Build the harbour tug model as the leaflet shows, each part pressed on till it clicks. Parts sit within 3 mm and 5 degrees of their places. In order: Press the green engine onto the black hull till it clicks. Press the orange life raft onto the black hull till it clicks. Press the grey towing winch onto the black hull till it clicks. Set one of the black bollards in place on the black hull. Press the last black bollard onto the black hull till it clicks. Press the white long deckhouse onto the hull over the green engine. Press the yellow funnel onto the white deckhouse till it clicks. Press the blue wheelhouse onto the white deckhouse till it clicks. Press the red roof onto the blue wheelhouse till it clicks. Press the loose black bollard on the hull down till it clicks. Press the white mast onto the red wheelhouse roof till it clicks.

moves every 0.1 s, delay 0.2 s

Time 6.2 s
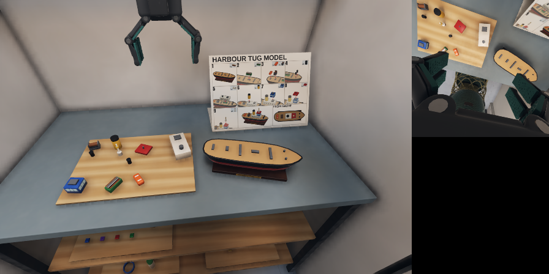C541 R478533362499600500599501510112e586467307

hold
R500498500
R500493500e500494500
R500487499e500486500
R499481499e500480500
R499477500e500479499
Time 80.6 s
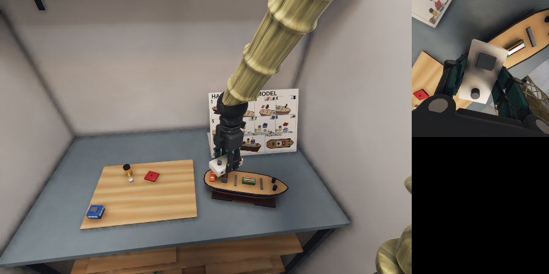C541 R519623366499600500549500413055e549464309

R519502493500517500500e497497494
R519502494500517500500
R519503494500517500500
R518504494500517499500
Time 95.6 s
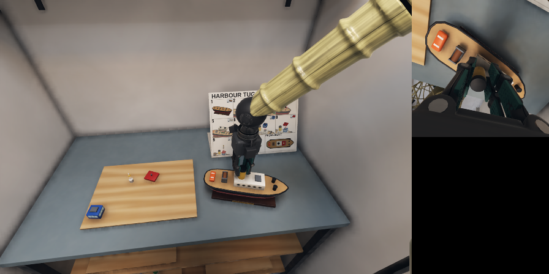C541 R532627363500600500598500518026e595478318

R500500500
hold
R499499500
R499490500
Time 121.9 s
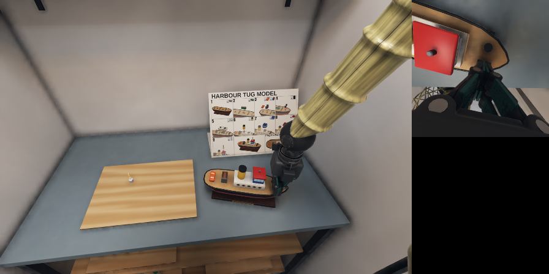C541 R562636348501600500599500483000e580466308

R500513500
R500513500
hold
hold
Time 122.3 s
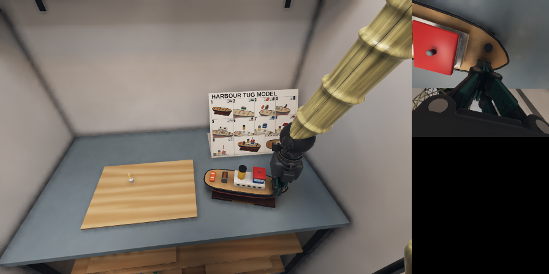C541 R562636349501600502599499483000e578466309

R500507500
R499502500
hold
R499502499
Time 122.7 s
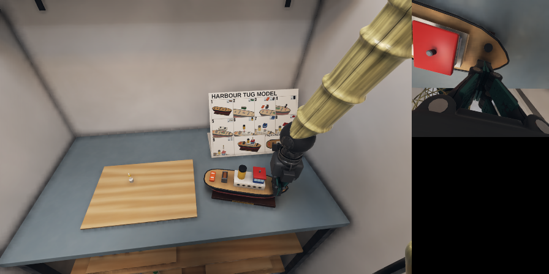C541 R562636348501600501599499483000e578466308

hold
hold
R500490500499500501524e516497490
R500478500e523492476
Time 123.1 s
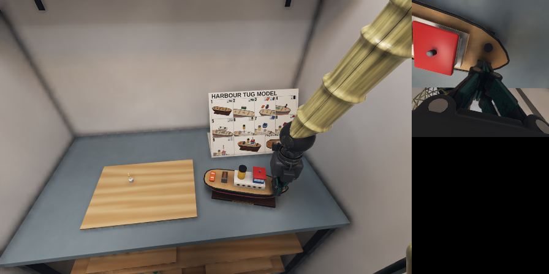C541 R562636348501600501599499483000e579466308

R500464500e524486463
R497457500e523484457
R485460502500499500500e512487465
R472469505500498499500e498491481
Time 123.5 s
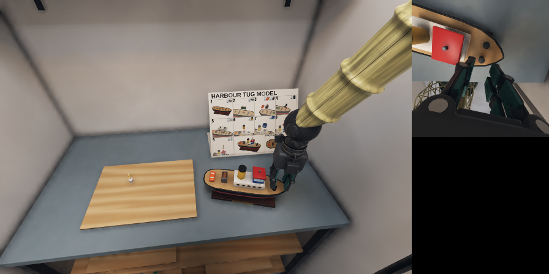C541 R561624348500600500599500483030e586462298

R459480509499497499500e484495498
R451489510499496500500e476498510
R449495509500495501500e474500515
R449495509500495501500e474501516
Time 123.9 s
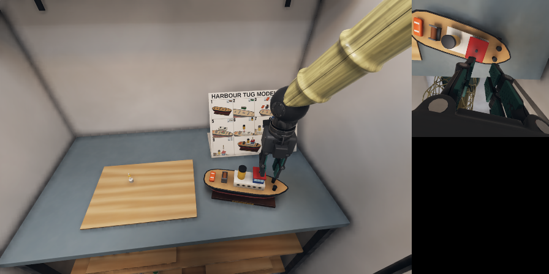C541 R548612351501600500599499487030e585457289

R449496509500495501500e474503517
R448498510500495501500e474504517
R448502510500494501500e472507520
R449505509500493501500
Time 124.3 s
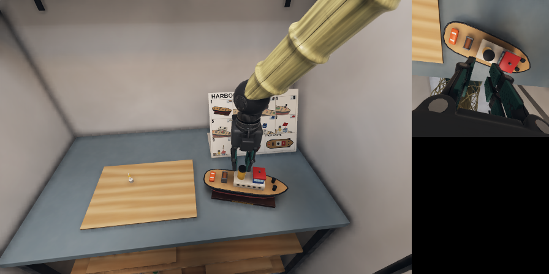C541 R526610355501600500600499494030e573458295

R449508509500493501500
R449510510500494501500
R449511510500494501500
R450512509500493501500e469515523
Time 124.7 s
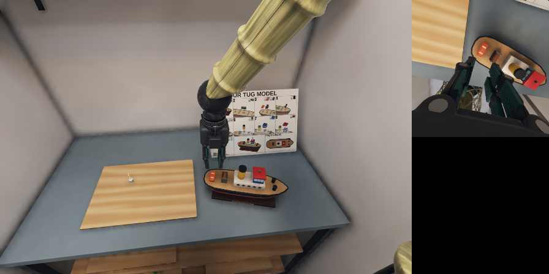C541 R504612359501600500600499504030e558460304

R450513509500493501500e469517523
R450513509500493501500e467518521
R450514509500493501500e467518519
R450514509500494501500e466520518
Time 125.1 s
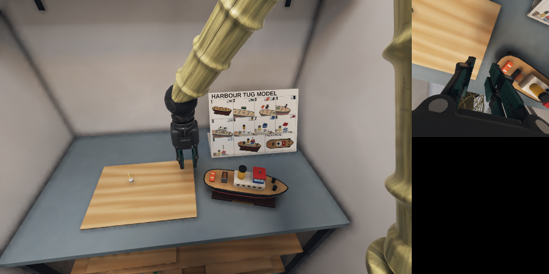C541 R482617363501600500599499514030e543467313

R450515509501494501500e466521517
R450516509501494501500
R451517509500494501500
R451517509500494500500
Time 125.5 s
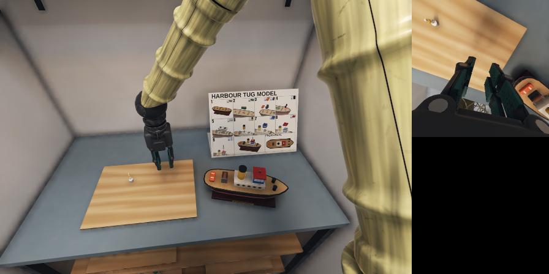C541 R460623367501600500597499523030e528475321

R451517509501495501500
R452518509501496501500e468527512
R454518508500496501500
R458518508500497501500e477530515
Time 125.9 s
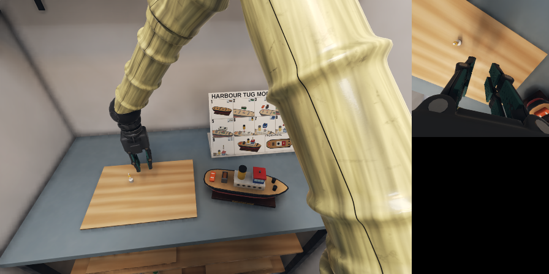C541 R439630371501600500595499531030e513486326

R468516506501498501500e488527517
R479513504e497522517
R491507502e500513510
hold
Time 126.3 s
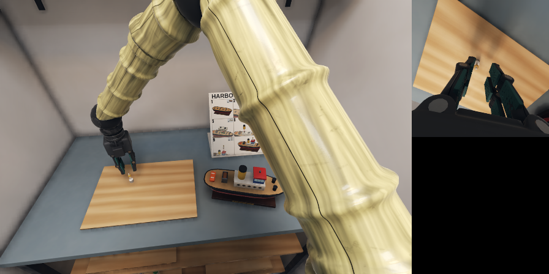C541 R423637374501600500594500534030e503498333

R499500499500499500500
hold
R500501500500500500500
R501501501
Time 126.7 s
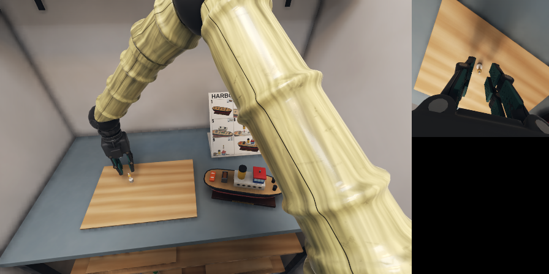C541 R421638374500600500594500535030e503502336

R501506500
R501513500500501500500
R500519500e499513510
R500522500e503518515
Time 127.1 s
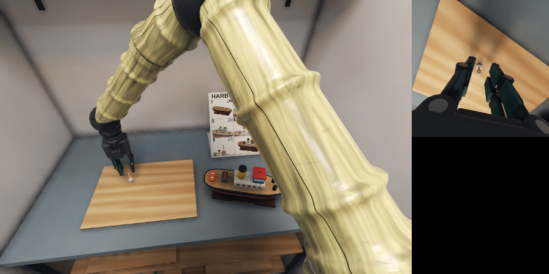C541 R422640374500600500594500535030e503502336

R500523500e501517512
R500521500e497514507
R500515499e498511506
R500511499e501508506
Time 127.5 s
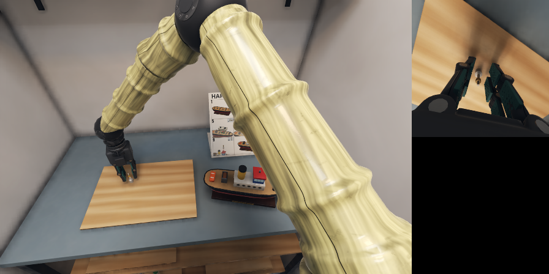C541 R421650374500600500594500534030e502509341

Re502505504
hold
hold
R500500500
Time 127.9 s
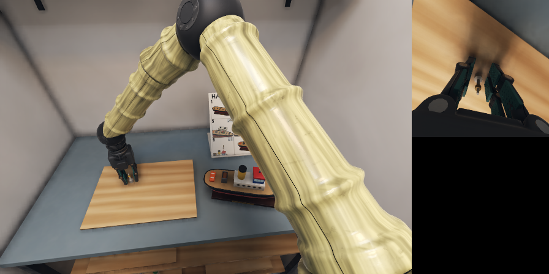C541 R422654374501600500594500534030e502513343

R500500500500500501470
R500500500
hold
hold
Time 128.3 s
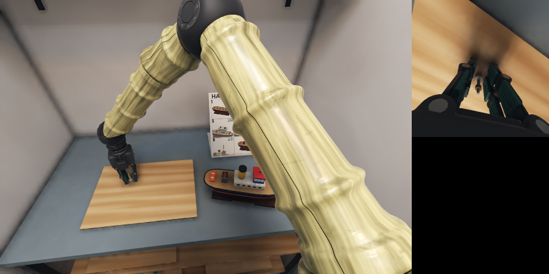C541 R422654374500600500594500534015e503513343

R501490500
R505479499
R517473498501502500500
R531473497500504500500
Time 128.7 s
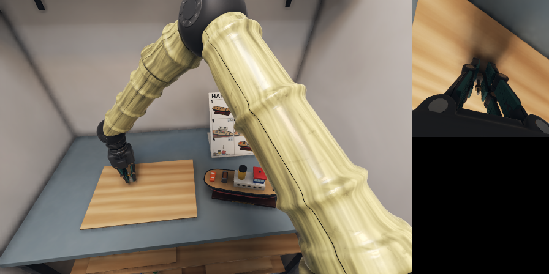C541 R422651374500600500594500534015e504512343

R540474496499506500500e533471494
R545477496499507499500e536471493
R547478495500507499500e535471490
R547479494500508499500
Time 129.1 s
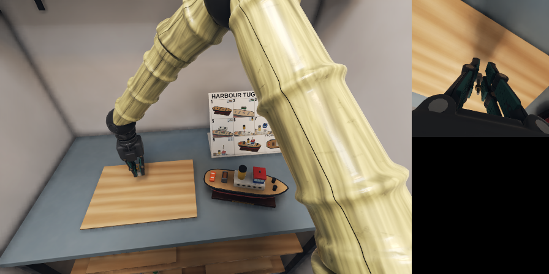C541 R436640373499600500596501528015e514500339

R547479494499509499500
R547480495499510499500
R547481495499511500500e535477485
R548481495500511500500e536478484
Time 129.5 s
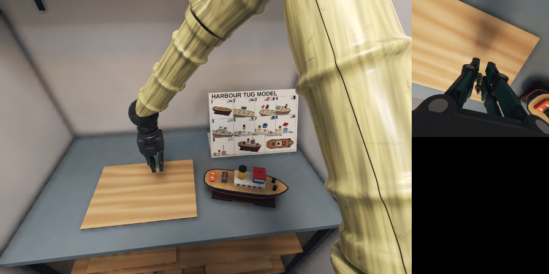C541 R456631370499600500599500515015e529487334

R548482495500511499500e535479483
R548482495500512499500
R548483495499512499500
R548484495499512499500
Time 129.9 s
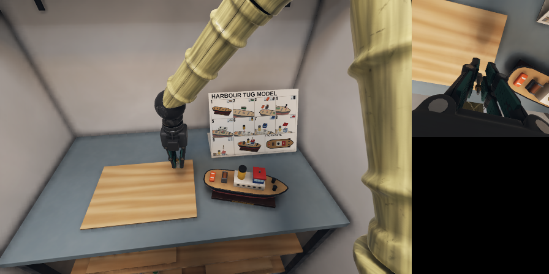C541 R477623368499600501600501499015e544477326

R549485495500512499500e534485479
R549486495500512499500
R549487495500511499500
R549487495500511499500
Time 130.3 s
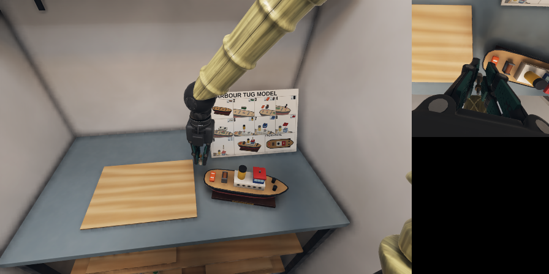C541 R499616366499600501598501481015e559469317

R549489495499511499500e534491477
R550492494499511499500e534494479
R551498495500510499500
R550503495500508499500
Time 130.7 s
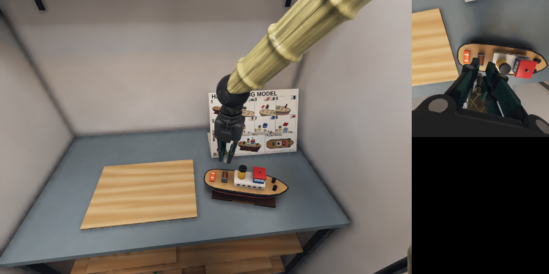C541 R520611364499600500594501465015e575464306

R547507495500507499500
R543510496500506499500e520501492
R533512497500504499500e514503499
R520513498500503499500e504503503
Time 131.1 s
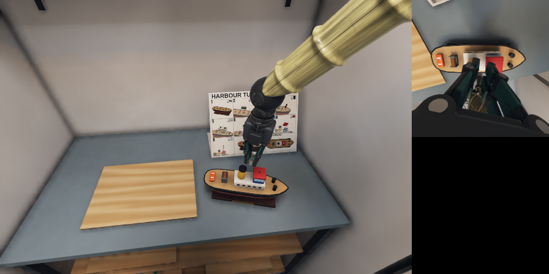C541 R542612361499600500589501453015e587462299

R508508499
R502503500
hold
R500500500
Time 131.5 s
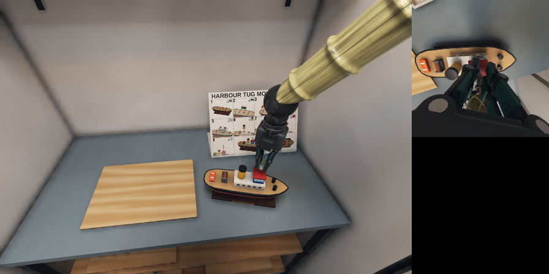C541 R549617360500600500587500450015e591464299

hold
R499503500
R499507500
R499507500
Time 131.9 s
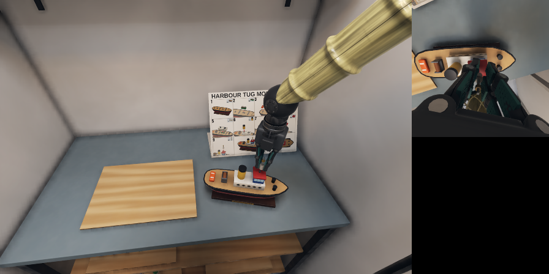C541 R549617360500600500587500450015e590464299

R499505500
R500504500
R500505500
R499506500
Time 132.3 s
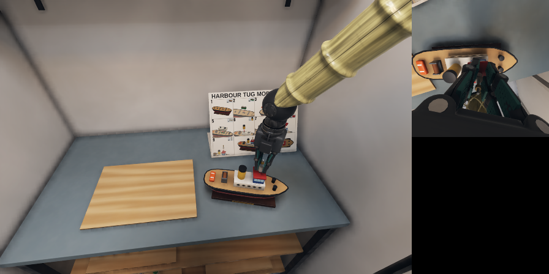C541 R549620360500600500587500450015e589464301

R499507500
R500507500
R500507499
R500509499
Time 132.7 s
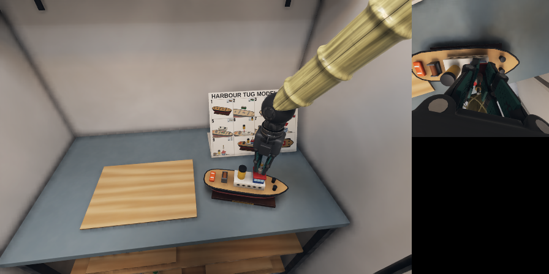C541 R549622360500600500587500450015e587465304

R500511500
R500512500
hold
hold
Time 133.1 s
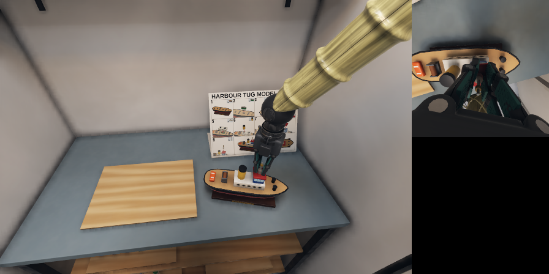C541 R549623361500600500587500450015e587466305

hold
R500503500
R500499500
R500498500
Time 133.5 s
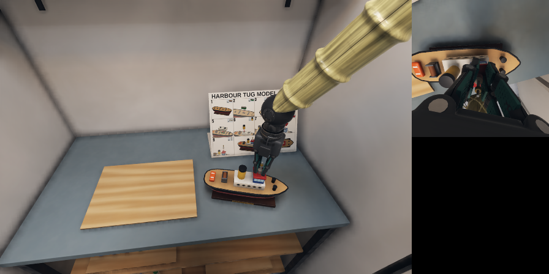C541 R549624361500600500587500450015e587466305

hold
hold
R500499500500500500525
R500500500
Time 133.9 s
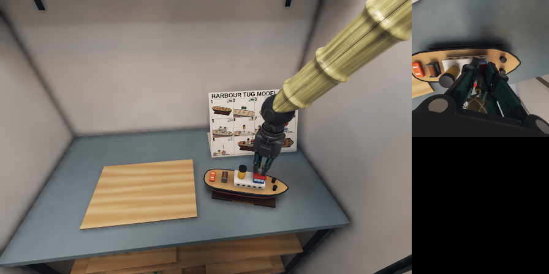C541 R549623360500600500587500450015e586466305

hold
hold
hold
R500492500e507498494
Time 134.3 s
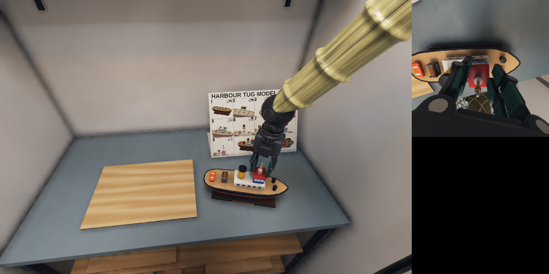C541 R549624361500600500587500450040e586466305

R500482500e512495486
R500471500e514492477
R499464499e515490471
R497461495e514489467
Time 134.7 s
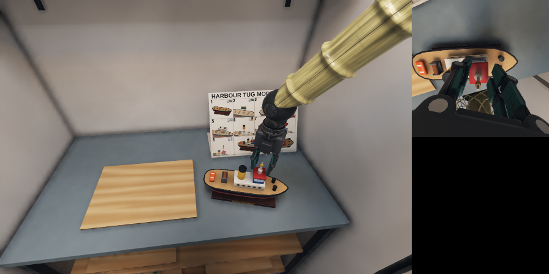C541 R549618361500600500587500450040e589465302

R496461489e512488465
R493468481e508489466
R491476475e504490469
R493484478e504494476
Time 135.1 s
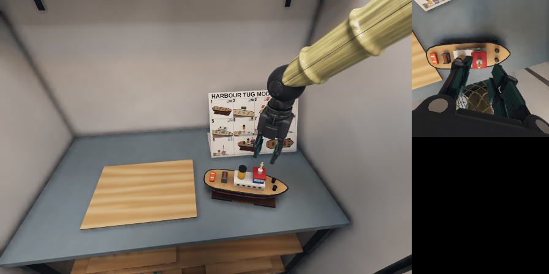C541 R548602357500600501587501450040e595460287

R495489485e513500486
R497495493e513503495
Re506502500
hold
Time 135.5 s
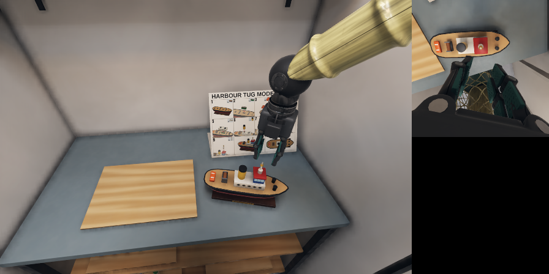C541 R545595349500600501587500450040e598457277

hold
hold
hold
hold
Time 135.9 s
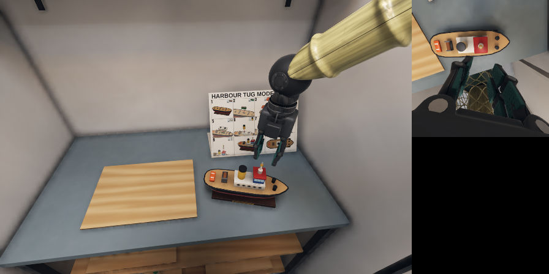C541 R545595349500600500587500450040e600458276

hold
hold
hold
hold
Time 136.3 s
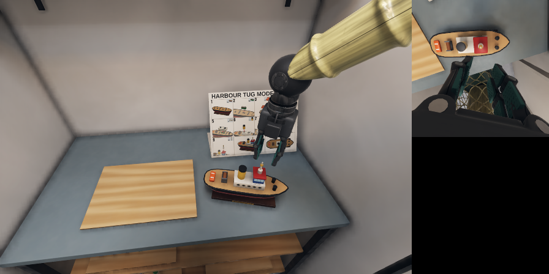C541 R545595349500600500587500450040e600458276

hold
hold
hold
hold
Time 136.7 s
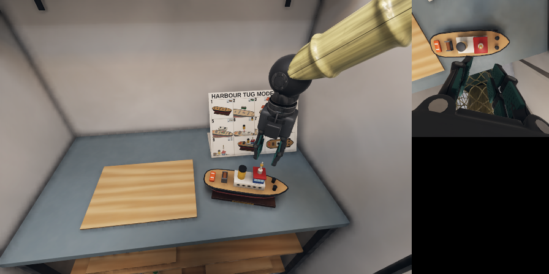C541 R545595349500600500587500450040e600458276

done
